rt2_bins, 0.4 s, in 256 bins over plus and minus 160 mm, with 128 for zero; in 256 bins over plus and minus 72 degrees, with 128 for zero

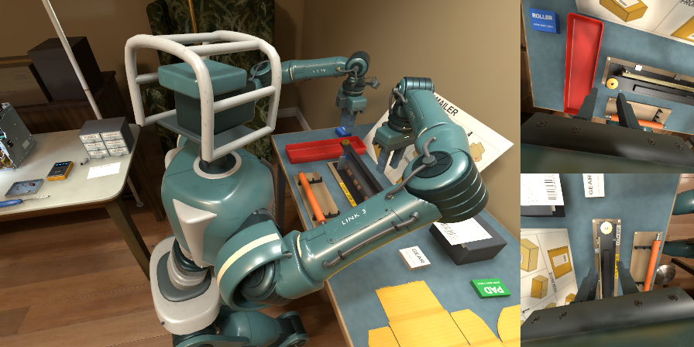R 471 -53 200, 0 0 -100, -100 -2 0, 35. L 517 194 173, 0 0 -100, -20 -98 0, 35. Base. Camera -46 -460 679, 26 71 -66, 93 -37 -3

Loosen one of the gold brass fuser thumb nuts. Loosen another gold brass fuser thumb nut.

0 125 119 124 128 128 55 174 128 128 128 128 128 128 175 128 128 128
